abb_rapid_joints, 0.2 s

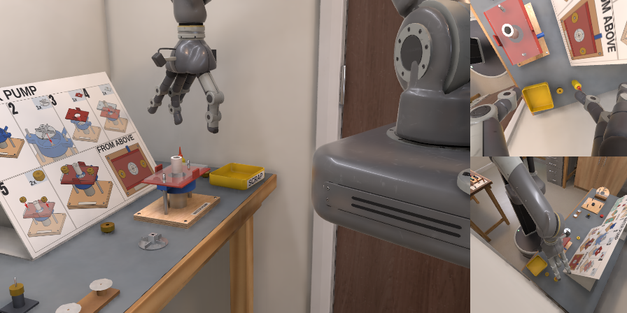R joints 30 37 32 92 -41 67 -8, 647 -70 985, 0 0 -100, 100 -3 0, 103, tips 0 -64 176, 30 124 157, 0 62 178, -30 125 157. Torso joints 769. Base. Camera -166 600 1192, 69 -67 -27, -70 -71 -1
MoveAbsJ [29.8,37.3,32.0,91.6,-40.6,67.4,-7.6], vmax, fine, tool0;
g_MoveTo 102.9;
Set_thumb [0.0,-64.2,176.1];
Set_index [30.3,124.4,157.1];
Set_middle [0.0,62.0,177.9];
Set_ring [-30.3,124.6,157.2];
Set_torso [769.4];
Set_base [0.0,0.0,0.0];

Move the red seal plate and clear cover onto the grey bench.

MoveAbsJ [26.8,34.6,28.9,94.7,-36.9,65.1,16.5], vmax, fine, tool0;
g_MoveTo 104.1;
Set_thumb [0.0,-64.6,176.0];
Set_index [30.3,124.7,156.9];
Set_middle [0.0,62.4,177.9];
Set_ring [-30.3,124.9,157.0];
